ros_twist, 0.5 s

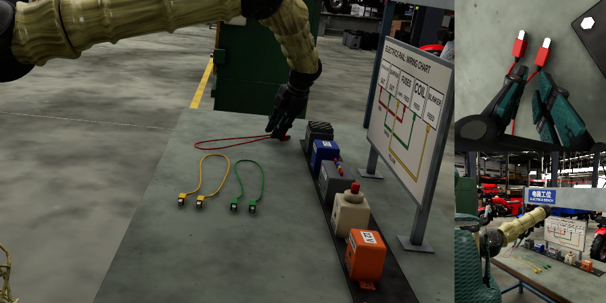R 765 -650 42, 23 33 -92, -53 -75 -40, 18. Camera -773 -1000 477, 90 30 -32, 34 -94 9

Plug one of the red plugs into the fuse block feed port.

twist: {linear: {x: 0.007, y: 0.007, z: -0.034}, angular: {x: 0.01, y: 0.01, z: -0.01}}
gripper: {position: 0.018}
